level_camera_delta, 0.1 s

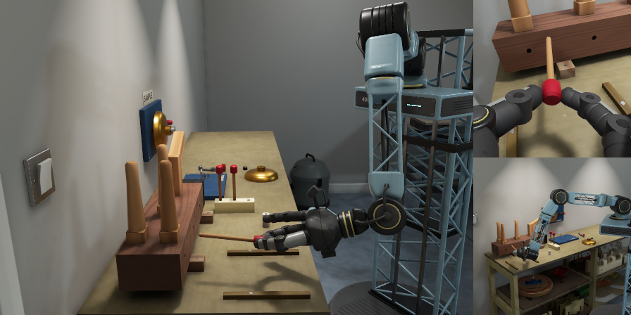R 58 445 919, -94 27 19, 24 16 96, 17, tips 0 -22 175, 30 99 175, 0 19 178, -30 103 174. Camera 1411, -1 25 97, 100 2 0

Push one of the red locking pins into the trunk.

R496522486513485494485t500520492i500500500m500467484r500505497
